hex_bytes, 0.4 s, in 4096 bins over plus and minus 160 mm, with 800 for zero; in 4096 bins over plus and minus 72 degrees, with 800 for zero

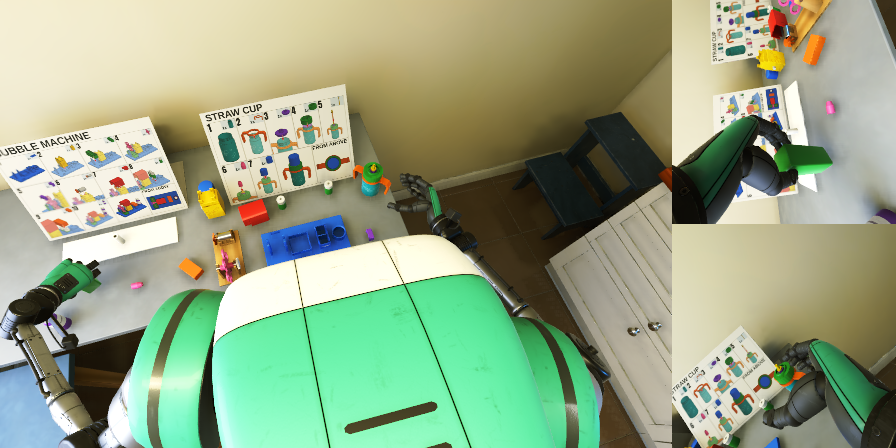R 173 865 523, -88 24 40, 41 1 91, 81, tips 15 -1 124, 21 95 125, 4 95 125, -13 95 122, -27 93 108. L -649 909 288, -52 79 32, -62 -9 -78, 33, tips 16 -23 124, 24 -71 125, 7 -71 125, -10 -43 56, -22 -42 51. Base. Camera 1849, 0 90 44, 100 0 0

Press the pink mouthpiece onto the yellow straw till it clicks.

8008008008008008002638008008008008008008008008008008008008008008006C88AF97B7216F26C9D09800800800800800800800800800800800800800800800800800800
